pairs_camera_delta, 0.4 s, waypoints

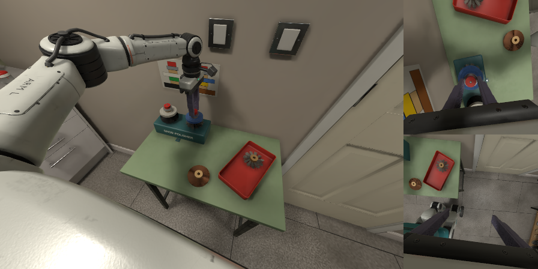R 383 91 150, 0 67 74, 93 28 -25, 128. L -36 -112 623, 0 68 74, -37 68 -63, 39. Base. Head 22 48. Camera 546, 0 -67 -74

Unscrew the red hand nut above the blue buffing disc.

R: position x=+0 y=+0 z=+0 | L: position x=+0 y=+0 z=-1 rotation rx=+0.4 ry=+21.3 rz=+23.2 grip=-1 | base forward=+0 left=+0 turn_left=+0.0
